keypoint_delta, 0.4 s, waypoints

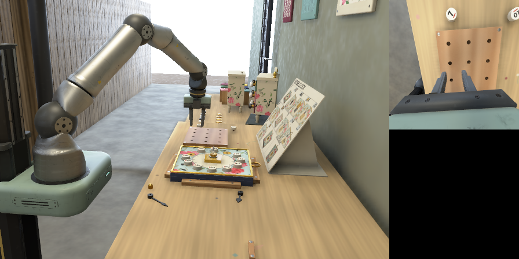R 19 386 1445, 0 100 9, 100 0 -7, 36. Base. Camera 453, 1 28 96, 100 -3 0

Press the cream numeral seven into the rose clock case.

R514518629502500509502499510 B500500500
